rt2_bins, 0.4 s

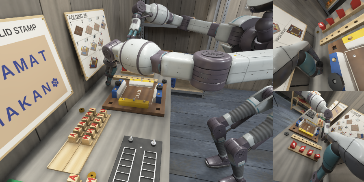R 717 -461 210, 0 1 -100, 49 87 1, 119, tips 22 -35 139, 30 150 140, 6 151 141. L 925 -184 51, 26 1 -97, -4 100 0, 14, tips 21 -33 153, 23 -81 155, 9 -54 85. Camera 893 695 479, -14 -86 -50, -99 15 1

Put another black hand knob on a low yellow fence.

0 128 128 128 128 128 128 0 128 128 128 128 128 128 128 128 128 80 131 164 127 127 156 255 128 128 128 128 128 128 128 128 125
